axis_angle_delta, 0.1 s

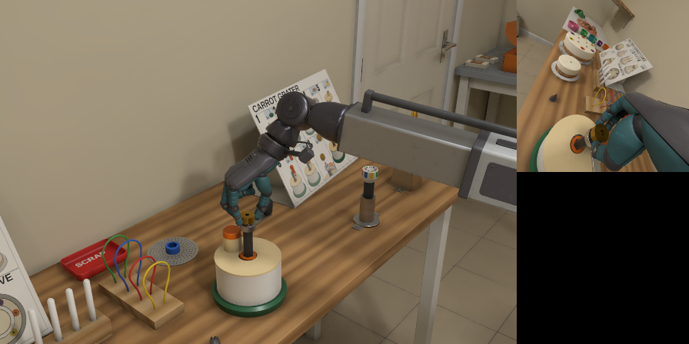R 764 221 1069, -1 -1 -100, 56 83 -1, 22, tips 14 29 121, 23 67 123, 6 65 122, -8 31 75, -17 32 67. Base. Camera 131 945 1635, 57 -69 -44, -77 -63 -2

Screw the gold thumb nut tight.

position: 0.0 0.1 0.0; rotation: 0.01 -0.01 -1.00 29.6; gripper: 0.7; thumb: 0.5 2.9 -1.3; index: -0.2 -1.5 -0.5; middle: 0.0 -1.4 -0.7; ring: 0.0 -0.1 -0.4; little: 0.1 -0.1 -0.4
base: 0.0 0.0 0.0
